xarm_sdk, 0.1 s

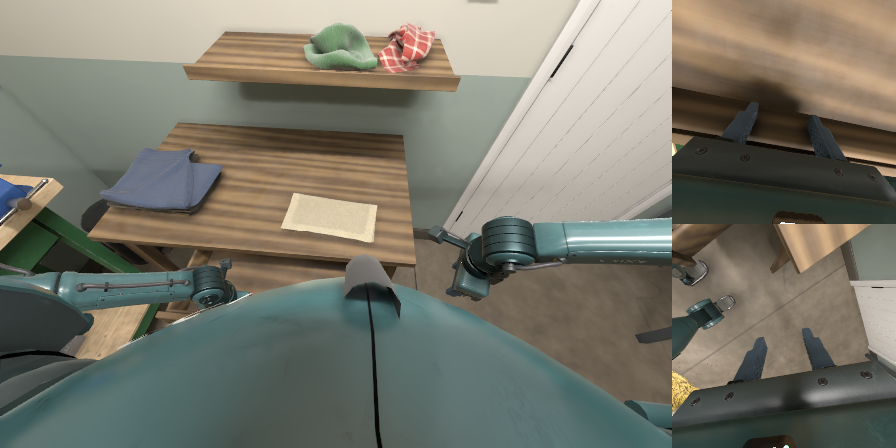R 346 -230 879, 16 -6 -98, 94 -31 17, 50. L 272 285 700, 1 -1 -100, 1 -100 1, 70. Base. Head 6 54. Camera 103 7 1390, 58 6 -81, 10 -100 0
right.set_servo_cartesian([346.5, -229.7, 879.4, 170.0, 0.1, 71.7])
right.set_gripper_position(390)
left.set_servo_cartesian([272.4, 285.1, 699.8, 179.4, -0.4, 0.4])
left.set_gripper_position(538)
base.move(0.0, 0.0, 0.0)
head.move(5.7, 54.3)

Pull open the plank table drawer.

right.set_servo_cartesian([345.8, -229.8, 879.9, 169.9, 0.1, 71.7])
left.set_servo_cartesian([259.4, 285.8, 699.8, 179.5, 0.0, 0.3])
base.move(-0.2, 0.0, 0.0)
